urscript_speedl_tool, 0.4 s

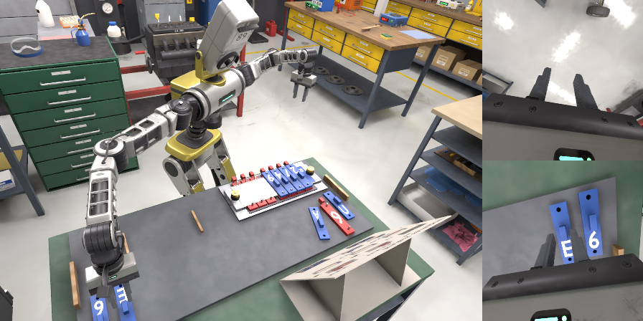R -251 778 366, 10 98 -19, -89 0 -46, 26. L 336 676 1345, 0 100 0, -79 0 62, 40. Base. Camera 860, 4 63 77, 100 -7 0

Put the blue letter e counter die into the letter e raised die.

speedl(in_tool([-0.021, -0.002, 0.074, 0.00, 0.00, 0.00]), a=5) # right
rq_move(194) # right
speedl(in_tool([0.000, 0.000, 0.000, 0.00, 0.00, 0.00]), a=5) # left
rq_move(162) # left
set_base([0.000, 0.000, 0.000])
